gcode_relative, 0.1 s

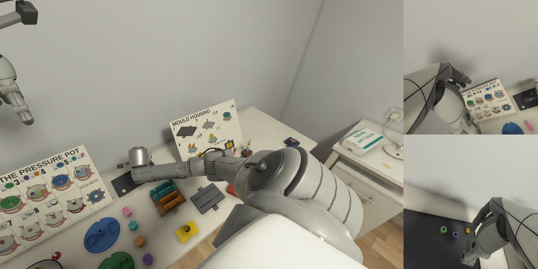R 711 -348 54, 3 -4 -100, 79 -62 4, 10, tips 17 32 122, 18 70 124, 7 47 80, -11 44 71. L 595 -82 604, 0 0 -100, -100 0 0, 104, tips 9 10 133, 25 -112 135, 6 -113 135, -11 -113 131. Base. Camera 110 -68 803, 46 -59 -66, -78 -62 0

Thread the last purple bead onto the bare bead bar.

T1 G91 G1 X4.7 Y1.1 Z-6.2 A0.0 B0.0 C0.0 S10.3
T2 G91 G1 X0.3 Y0.4 Z-0.1
